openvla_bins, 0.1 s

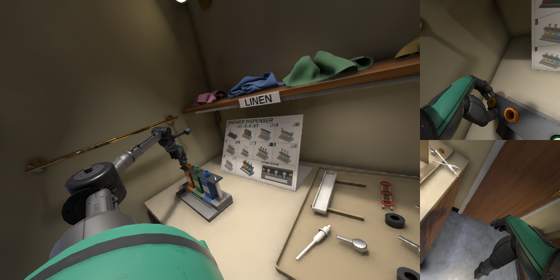R 451 271 -93, 27 92 27, 88 -35 33, 96, tips 15 -12 123, 21 106 124, 4 106 125, -13 107 122, -28 104 102. L -135 119 812, 29 92 26, 4 26 -97, 27, tips 15 -26 124, 25 -67 125, 6 -69 125, -9 -41 57, -22 -41 51. Base. Head 67 9. Camera 441, -27 -92 -27

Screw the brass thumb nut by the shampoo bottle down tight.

128 128 128 128 128 128 255 128 128 128 128 128 128 128 128 128 128 128 128 128 128 128 127 128 128 117 93 119 89 128 128 128 128 128 128 128 128 128 128 128 128 127 127 127 128 128 128 128 128
